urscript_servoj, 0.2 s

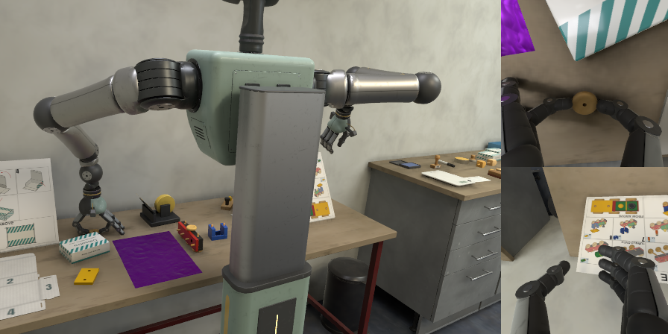R joints 83 120 -79 129 -72 -9 6, 322 -588 331, 36 -19 -91, 0 98 -20, 44, tips 0 -32 145, 23 30 146, 0 30 146, -23 29 146. L joints 68 43 -105 73 -56 -7 18, 526 331 2, 0 -1 -100, 22 98 0, 31, tips 0 26 128, 23 -97 134, 0 -23 130, -23 -97 134. Torso joints 867. Base. Camera -857 526 669, 82 -50 -28, -50 -86 7
servoj([1.4400, 2.0929, -1.3745, 2.2428, -1.2522, -0.1532, 0.1106]) # right
rq_move(167) # right
set_thumb([0.000, -0.032, 0.145]) # right
set_index([0.023, 0.030, 0.146]) # right
set_middle([0.000, 0.030, 0.146]) # right
set_ring([-0.023, 0.029, 0.146]) # right
servoj([1.1828, 0.7485, -1.8351, 1.2785, -0.9781, -0.1206, 0.3095]) # left
rq_move(192) # left
set_thumb([0.000, 0.026, 0.128]) # left
set_index([0.023, -0.097, 0.134]) # left
set_middle([0.000, -0.023, 0.130]) # left
set_ring([-0.023, -0.097, 0.134]) # left
set_torso([0.867])
set_base([0.000, 0.000, 0.0000])

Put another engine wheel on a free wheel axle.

servoj([1.4398, 2.0917, -1.3737, 2.2429, -1.2532, -0.1533, 0.1118]) # right
set_thumb([0.000, -0.031, 0.145]) # right
set_index([0.023, 0.029, 0.146]) # right
set_middle([0.000, 0.029, 0.146]) # right
servoj([1.1819, 0.7456, -1.8373, 1.2758, -0.9784, -0.1270, 0.3116]) # left
rq_move(221) # left
set_thumb([0.000, 0.018, 0.125]) # left
set_index([0.023, -0.091, 0.138]) # left
set_middle([0.000, -0.012, 0.125]) # left
set_ring([-0.023, -0.091, 0.139]) # left
set_base([0.000, 0.000, 0.0001])
